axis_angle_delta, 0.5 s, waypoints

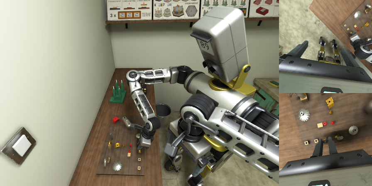R 412 -112 92, 29 -17 -94, -50 -87 0, 19. L 379 140 378, 0 0 -100, 0 -100 0, 110. Base. Camera 596 275 809, -36 -71 -61, -88 47 -3

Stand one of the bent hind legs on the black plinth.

right position: 1.1 -5.4 3.4; rotation: 0.01 -0.38 -0.92 0.4; gripper: 1.3
left position: 0.0 0.0 0.0
base: 0.0 0.0 0.0
